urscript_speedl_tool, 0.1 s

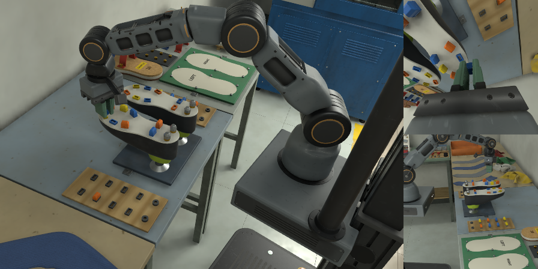R -197 614 787, 1 100 0, -66 1 -75, 11. Base. Camera 830, 7 65 76, 99 -10 0

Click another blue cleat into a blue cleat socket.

speedl(in_tool([0.000, -0.055, 0.063, 0.04, -0.10, -0.33]), a=5)
rq_move(255)
set_base([0.000, 0.000, 0.00])
